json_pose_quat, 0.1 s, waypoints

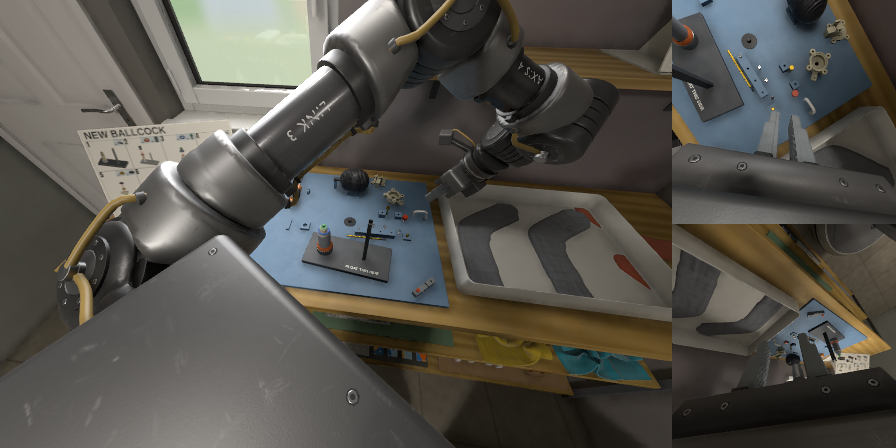R 541 -244 1098, 6 55 -83, -99 11 0, 38. L 591 138 1017, 8 42 -91, 98 -19 0, 14. Base. Head 41 50. Camera 109 50 1400, 49 42 -76, 65 -76 0
{"right": {"position": [0.541, -0.244, 1.098], "rotation": [0.216, -0.638, 0.713, 0.195], "gripper": 0.038}, "left": {"position": [0.591, 0.138, 1.017], "rotation": [0.138, -0.752, -0.622, -0.168], "gripper": 0.014}, "base": [0.000, 0.000, 0.000], "head": [0.709, 0.865]}

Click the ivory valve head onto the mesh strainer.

{"right": {"position": [0.541, -0.244, 1.099], "rotation": [0.215, -0.640, 0.712, 0.193]}, "left": {"position": [0.598, 0.148, 1.009], "rotation": [0.137, -0.756, -0.618, -0.167], "gripper": 0.054}, "base": [0.000, 0.000, -0.001], "head": [0.692, 0.865]}
